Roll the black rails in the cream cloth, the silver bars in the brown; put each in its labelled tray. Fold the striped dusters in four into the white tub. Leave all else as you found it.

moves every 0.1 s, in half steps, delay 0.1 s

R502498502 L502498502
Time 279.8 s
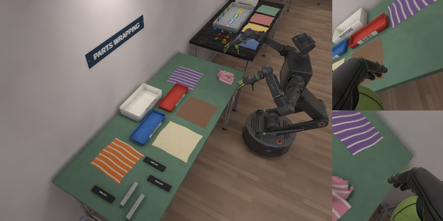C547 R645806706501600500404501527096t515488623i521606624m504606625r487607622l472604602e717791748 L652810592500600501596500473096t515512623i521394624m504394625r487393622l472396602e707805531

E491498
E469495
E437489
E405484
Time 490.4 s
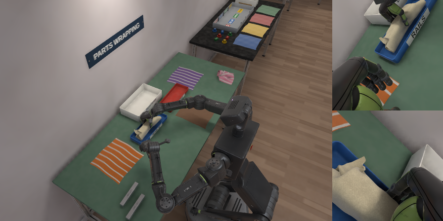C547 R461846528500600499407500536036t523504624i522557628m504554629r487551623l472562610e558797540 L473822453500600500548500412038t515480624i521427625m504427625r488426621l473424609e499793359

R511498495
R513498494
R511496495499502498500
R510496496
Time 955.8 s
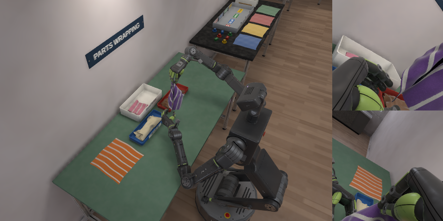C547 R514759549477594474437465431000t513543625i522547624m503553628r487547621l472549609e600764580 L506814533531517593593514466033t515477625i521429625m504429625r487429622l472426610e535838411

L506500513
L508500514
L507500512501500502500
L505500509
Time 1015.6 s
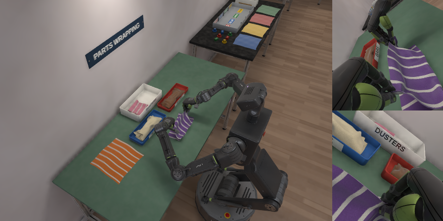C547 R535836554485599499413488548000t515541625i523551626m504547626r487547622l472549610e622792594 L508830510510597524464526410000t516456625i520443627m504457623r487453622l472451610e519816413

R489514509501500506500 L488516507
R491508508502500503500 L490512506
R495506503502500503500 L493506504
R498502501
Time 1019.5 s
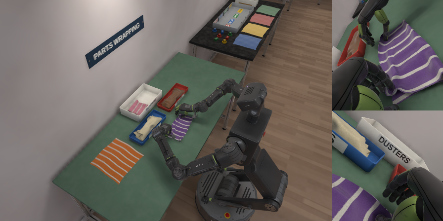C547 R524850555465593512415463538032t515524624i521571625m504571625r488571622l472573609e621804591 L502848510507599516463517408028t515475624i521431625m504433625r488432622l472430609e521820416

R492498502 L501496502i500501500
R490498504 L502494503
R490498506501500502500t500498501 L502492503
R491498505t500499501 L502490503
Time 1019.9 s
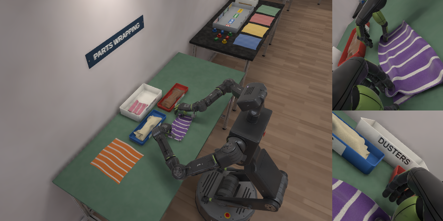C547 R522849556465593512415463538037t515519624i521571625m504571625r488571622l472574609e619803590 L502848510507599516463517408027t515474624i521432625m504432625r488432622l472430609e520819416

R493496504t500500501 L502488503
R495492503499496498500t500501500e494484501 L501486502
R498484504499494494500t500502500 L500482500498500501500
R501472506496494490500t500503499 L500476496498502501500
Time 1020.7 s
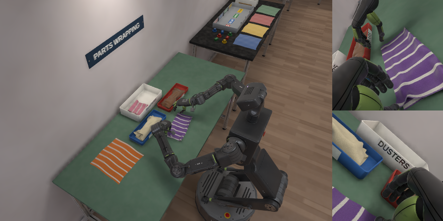C547 R521840560473596506409473532034t515522624i521571625m504571625r488571622l472574609e620795592 L501838509506599514462515409027t515474624i521432625m504432625r488432622l472430609e518816417

R509440515496490490500 L496450486497502502500
R506460510e508468505 L498466489498502501500
R503484501499498498500
hold
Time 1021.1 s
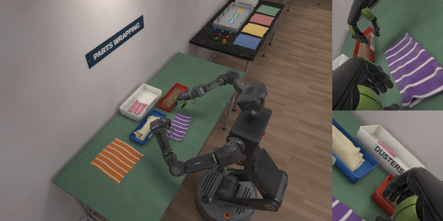C547 R523830562478598503406478528033t515523624i521571625m504571625r488571622l472574609e622786594 L500830507505599513460514409027t515474624i521432625m504432625r488432622l472430609e517811417

R502500499
hold
hold
R500498493501494497500t500492500i500508500m500508500r500508500l500507500
R501498486501486497500
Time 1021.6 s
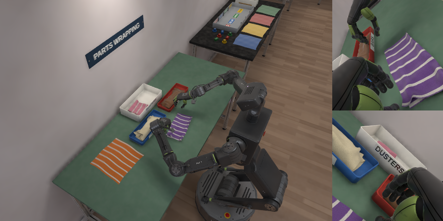C547 R523830562479598503406479528033t515523624i521571625m504571625r488571622l472574609e622786594 L500830507506599513460514409027t515474624i521432625m504432625r488432622l472430609e517811417

R500500481502480496500i500507500r500507500l500506500
R500500477501474495500l500503500
R500500474501470495500
R500502474501470495500
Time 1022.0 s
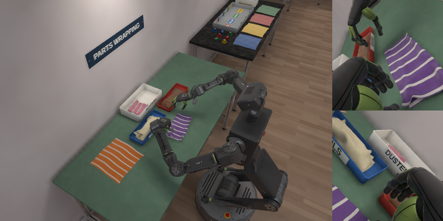C547 R523831558482598501403482513049t515515624i521579625m504579625r488579622l472581609e622785594 L500830507506599513460514409027t515474624i521432625m504432625r488432622l472430609e517811417

R500504474501472495500
R500504474501472495500
R502504476503472493500
R502504476503472493500
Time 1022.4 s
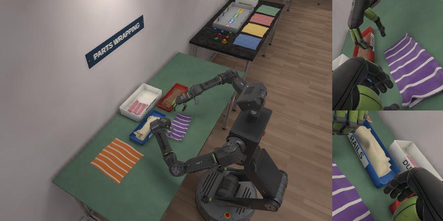C547 R523832552487599498401486491049t515515624i521579625m504579625r488580622l472582609e620784593 L500830507506599513460514409027t515474624i521432625m504432625r488432622l472430609e517811417

R500504474501470495500
R500506477501470495500e482496494
R500508477501472495500e479496492
R502506476501472495500
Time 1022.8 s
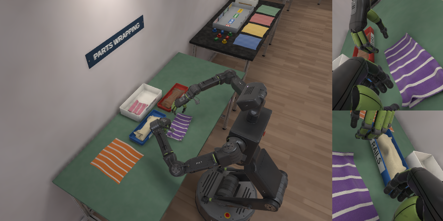C547 R523834547492600498405492469049t515515624i521579625m504579625r488580622l472582609e616783592 L500830507506599513460514409027t515474624i521432625m504432625r488432622l472430609e517811417

R502506476501470495500
R503508475502470496500
R502510473503472498500
R503512470502472499500
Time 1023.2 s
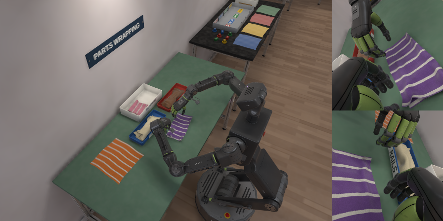C547 R523836542496600498415496448049t515515624i521579625m504579625r488580622l472582609e612784590 L500830507506599513460514409027t515474624i521432625m504432625r488432622l472430609e517811417

R503514470501470497500
R504514472501470497500
R502516473502472499500
R503516475503472498500
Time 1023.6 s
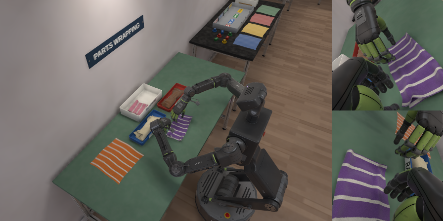C547 R523839536498600498428498430049t515515624i521579625m504579625r488580622l472582609e607788587 L500830507506599513460514409027t515474624i521432625m504432625r488432622l472430609e517811417

R504516479503470498500
R503516482502470499500e475510482
R502516487502474499500
R501514495502478499500
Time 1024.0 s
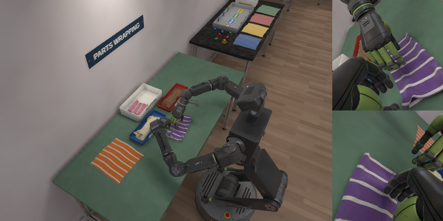C547 R523843531500600500446500416049t515515624i521579625m504579625r488580622l472582609e602791584 L500830507506599513460514409027t515474624i521432625m504432625r488432622l472430609e517811417

R503516498
R503516501500496500500
R503514501
R502512499
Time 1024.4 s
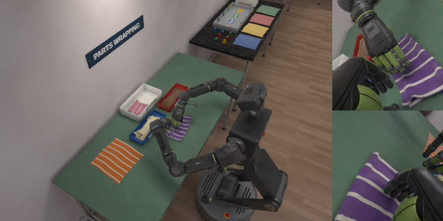C547 R523847530500600501455501411049t515515624i521579625m504579625r488580622l472582609e600793582 L500830507506599513460514409027t515474624i521432625m504432625r488432622l472430609e517811417

R502510499
R503508501
hold
hold
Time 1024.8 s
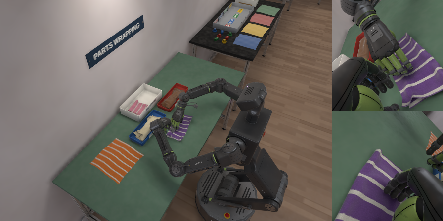C547 R523850530500600501455501411049t515515624i521579625m504579625r488580622l472582609e600795581 L500830507506599513460514409027t515474624i521432625m504432625r488432622l472430609e517811417

hold
R502498499
R502502499
R502504499
R503506501
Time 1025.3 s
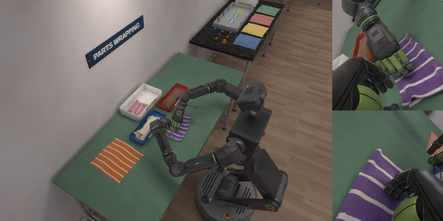C547 R523851530500600501455501411049t515515624i521579625m504579625r488580622l472582609e600795581 L500830507506599513460514409027t515474624i521432625m504432625r488432622l472430609e517811417

R503506501
R503504501
R502504499
R503506501
hold
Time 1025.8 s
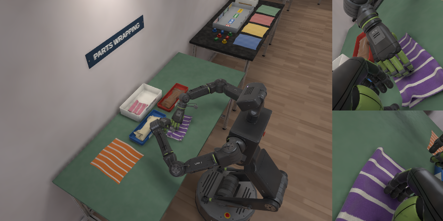C547 R523852530500600500455500411049t515514624i521579625m504579625r488580622l472582609e600796581 L500830507506599513460514409027t515474624i521432625m504432625r488432622l472430609e517811417

hold
Rt500506500i500495500m500496500r500495500l500494500
R502506499
R501506497m500495500r500495500
R501506497t500505500i500495500m500496500r500495500l500494500
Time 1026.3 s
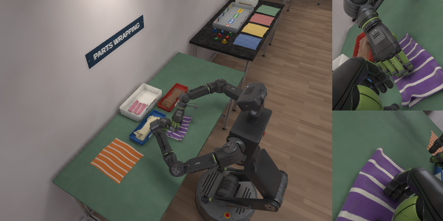C547 R523852530500600500455500411043t515518624i521576625m504576625r488575622l472577609e600796581 L500830507506599513460514409027t515474624i521432625m504432625r488432622l472430609e517811417

R501506497m500496500r500495500
R501506497t500504500i500496500m500496500r500495500l500495500
R502508496t500505500i500495500m500496500r500495500l500495500
R502506496t500505500m500496500r500495500l500495500
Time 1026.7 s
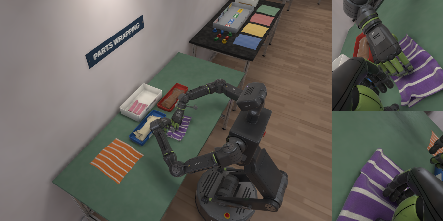C547 R522852529500600501455501411036t515520625i521571625m504571625r488570622l472571609e599796581 L500830507506599513460514409027t515474624i521432625m504432625r488432622l472430609e517811417

R502506496t500505499i500496500m500496500r500495500l500495500
R501508497t500506499i500495500m500496500r500495500l501495500
R500508496498500501500t500506500m500496500r500495500l501495500
R501506497i500496500m500496500r500495500l500495500
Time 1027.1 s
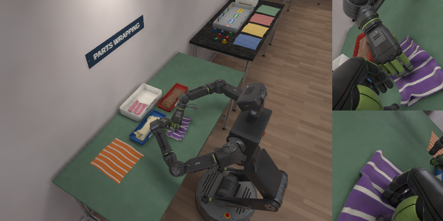C547 R522852528500600500455500411024t515526624i521565625m504565625r488563622l473564609e599796580 L500830507506599513460514409027t515474624i521432625m504432625r488432622l472430609e517811417

R501506497t500504500i500496500m500496500r500495500l500495500
Rt500505500i500496500m500496500r500495500l500495500
R501508495497500499500t500506500i500495500m500496500r500495500l500495500
R501506495i500495500m500496500r500495500l500495500
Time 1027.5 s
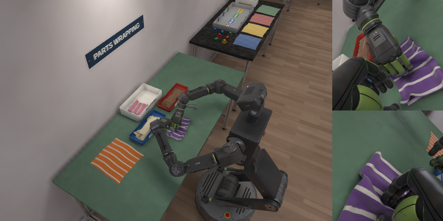C547 R522852527500600500455500411018t515528625i521562625m504561625r488557622l472558609e598796580 L500830507506599513460514409027t515474624i521432625m504432625r488432622l472430609e517811417

R501506495498500501500t501502500i500495500m500496501r500494500l500495500
Ri500495500m500496501r500494500l500495500
R501508495498500501500i500495500m500495500r500494500l500495500
R501506495i500494500m500494500l500496500
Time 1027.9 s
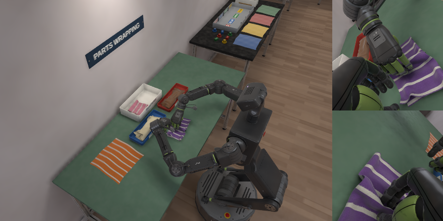C547 R521852526499600499455499411012t514529625i521556626m504556626r487551622l472552609e598797580 L500830507506599513460514409027t515474624i521432625m504432625r488432622l472430609e517811417

R501506495497500499500i500494500m500494500
Ri500494499m500494500
R503508498498500501500t501506499i500496499m500498499
Rt501513497i499495498m500498498
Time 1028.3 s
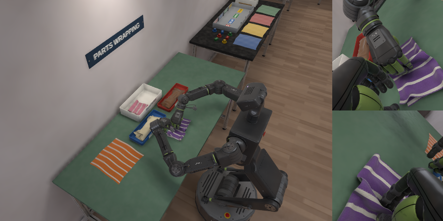C547 R521852526499600498455498411007t514528625i521550626m504550626r487548622l472549609e598797579 L500830507506599513460514409027t515474624i521432625m504432625r488432622l472430609e517811417

R504506500t502520495i499493497m500497498
R503506501t502521493i499491496m500496498
hold
Rt502519494
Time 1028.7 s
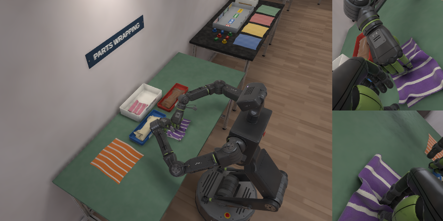C547 R521852525499600498455497411001t514533624i521549625m503550625r487548622l472549609e598797579 L500830507506599513460514409027t515474624i521432625m504432625r488432622l472430609e517811417

Rm501495498
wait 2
Rt502519494
hold
R503502501
R504496500
R504490500502500499500m501494497
R504484502
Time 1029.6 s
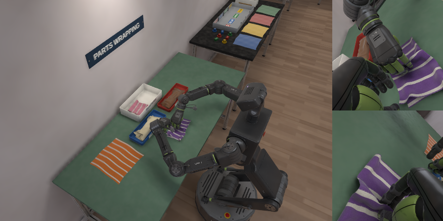C547 R521851525499600498455497411001t515534624i521549625m504550626r487548622l472549609e598797579 L500830507506599513460514409027t515474624i521432625m504432625r488432622l472430609e517811417

R503478501502498499500
R503476501m500494497
R503476501502500499500
R504476502
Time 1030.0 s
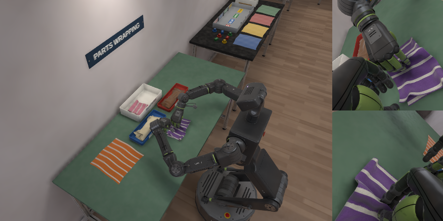C547 R521846526500600499455499411001t515534624i522549625m504550626r487548622l472549609e598794580 L500830507506599513460514409027t515474624i521432625m504432625r488432622l472430609e517811417

R504474502
R504474502
R504472502502500499500
R505472501502502499500
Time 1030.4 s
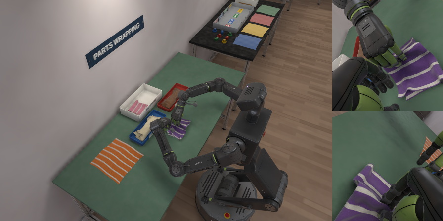C547 R521842526500600499455500411001t515534624i522549625m504550626r487548622l472549609e598792580 L500830507506599513460514409027t515474624i521432625m504432625r488432622l472430609e517811417

R505472501
R505472504500504500500
R503468505e502480503
R505468504500502500500e502478503
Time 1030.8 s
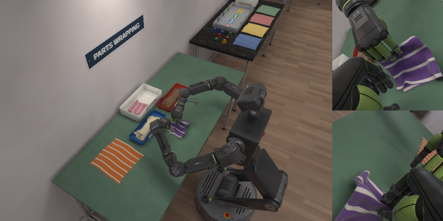C547 R522836527501600500453500412001t515534624i522549625m504550626r487548622l472549609e598789581 L500830507506599513460514409027t515474624i521432625m504432625r488432622l472430609e517811417

R505468504500504500500
R506466506
R506464506500502500500
R506464506500504500500
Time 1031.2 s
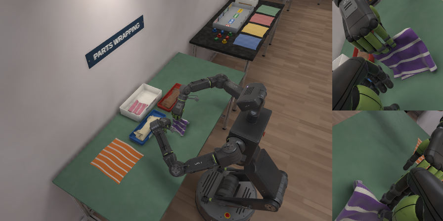C547 R522829528500600500451500413001t515534624i522549625m504550626r487548622l472549609e599785582 L500830507506599513460514409027t515474624i521432625m504432625r488432622l472430609e517811417

R506464506
R506462506500502500500
R507460507500502500500
R507462507500504500500
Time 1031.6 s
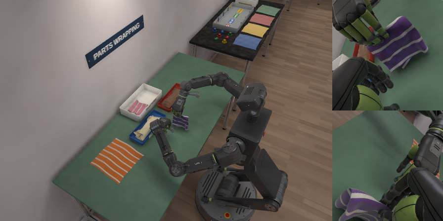C547 R523821530501600500449500414001t515534624i522549625m504550626r487548622l472549609e600781583 L500830507506599513460514409027t515474624i521432625m504432625r488432622l472430609e517811417

R505470504
R504480502
hold
R503496501
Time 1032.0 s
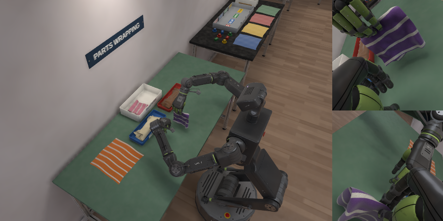C547 R524816531501600500448500415001t515534624i522549625m504550626r487548622l472549609e601779583 L500830507506599513460514409027t515474624i521432625m504432625r488432622l472430609e517811417

hold
hold
hold
hold
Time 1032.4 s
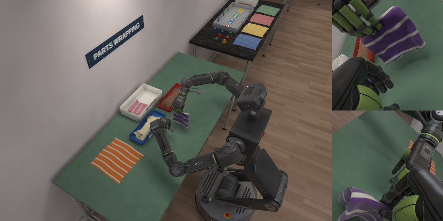C547 R524816531501600500448500415001t515534624i522549625m504550626r487548622l472549609e601779583 L500830507506599513460514409027t515474624i521432625m504432625r488432622l472430609e517811417

hold
hold
hold
hold
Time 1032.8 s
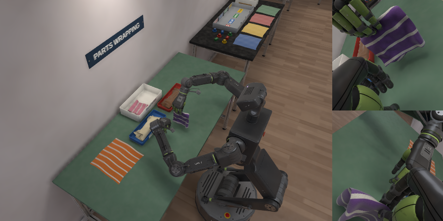C547 R524816531501600500448500415001t515534624i522549625m504550626r487548622l472549609e601779583 L500830507506599513460514409027t515474624i521432625m504432625r488432622l472430609e517811417

hold
R504496507499508503500 L500496500499498498500
R504494514499516503500e516492511 L499494498
R505494523499522503500e523488514 L498492497499496498500
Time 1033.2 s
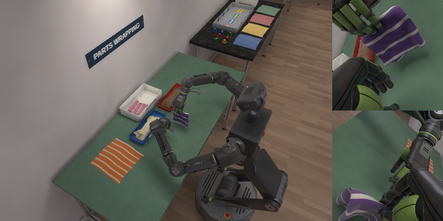C547 R524815532500600500444500417001t515534624i522549625m504550626r487548622l472549609e602779584 L500830507506599512461514409027t515474624i521432625m504432625r488432622l472430609e517811417

R507492526499526503500 L497492495499494498500
R508492528499528503500 L499490494499492498500
R506490529499528505500 L497488495501492497500
R507492531499530505500 L497490495500494496500
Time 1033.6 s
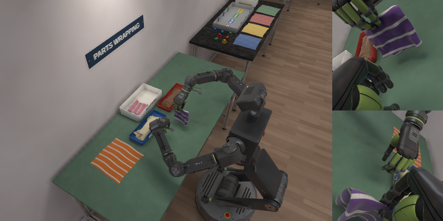C547 R525814538497600500429498430000t514534624i522549625m504550626r487548622l472549609e608776587 L499828506507599512466514407027t515474624i521432625m504432625r488432622l472430609e516811416

R506494529499530503500 L496492493498494497500
R506492529499528503500t503519494 L496490493499492498500
R506492529499528503500i498490496 L497490495501494497500
R506492529500530504500 L497492495501494497500
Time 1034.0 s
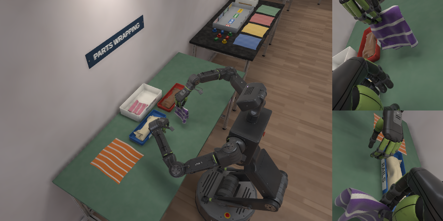C547 R525813544495600500415495447000t514535624i522549625m504551626r487548622l472549609e614775591 L498827504509599512471514405027t515474624i521432625m504432625r488432622l472430609e516810415

R505492527500530504500m500493497e524488509 L497492495499494498500
R506492529499528503500e520486506 L496490493498494497500
R506492529498528504500e520490506 L496490493500492496500
R506494529499530505500t503519493i500489495 L497490495501492497500
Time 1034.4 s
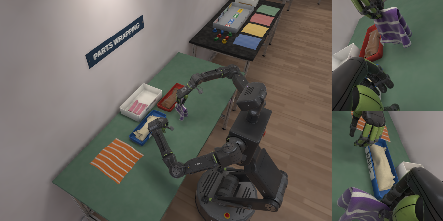C547 R526812551492600501406493468000t513535625i520550625m503550626r487548622l472549609e620772593 L496825503511599512476514404027t515474624i521432625m504432625r488432622l472430609e516809414

R507492526500528504500 L497490495499494498500
R506490529499528503500 L496490493499494498500
R506492529499530503500 L496492493499494498500
R505492527500530504500i499489496 L497490495498494497500
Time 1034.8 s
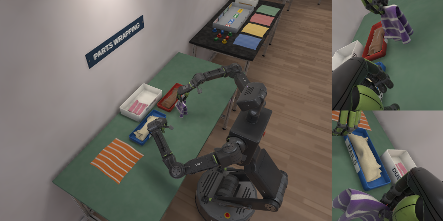C547 R527810558489599502401490489000t513535624i521550625m503550626r487548622l472549609e624771594 L495824502513598512481514403027t515474624i521432625m504432625r488432622l472430609e516808413

R505492527500528504500 L497490495500494496500
R506492529499528503500 L497490495501492497500
R506492529499530503500t503520493i498489495m501492496 L498492492499492498500
R507492526500530504500 L498490492499494498500
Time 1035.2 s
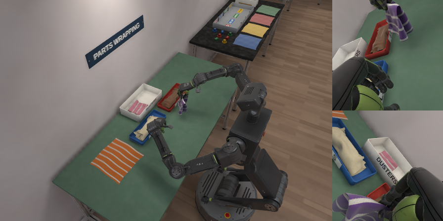C547 R528809564487599504402487512000t514534625i522548625m503550626r487548622l472549609e626770594 L494822501514598512487514402027t515474624i521432625m504432625r488432622l472430609e516808412

R507492526500528504500e501488497 L497490495501494497500
R505492527499528503500 L497490495500494496500
R506492529499530503500 L496490493498494497500
R506492529499530503500 L496490493499492498500
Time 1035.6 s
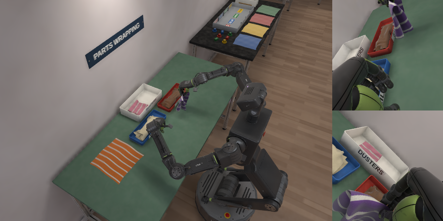C547 R528808571486599506407484533000t513535624i520549625m503550626r487548622l472549609e627768594 L493820500517598512492514401027t515474624i521432625m504432625r488432622l472430609e516807411

R505492527499528503500 L497492495501492497500
R504494521499522503500 L497494495
R503496512501514502500 L498494497499498498500
R503496505501508502500
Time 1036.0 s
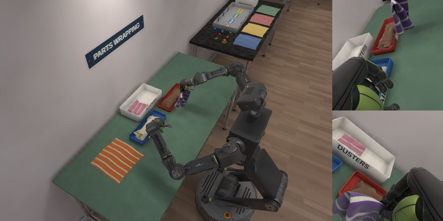C547 R529807576485599509415483550000t513535624i520549625m503550626r487548622l472549609e627768594 L492819499518598513496514401027t515474624i521432625m504432625r488432622l472430609e516806410

R503496501
hold
hold
hold
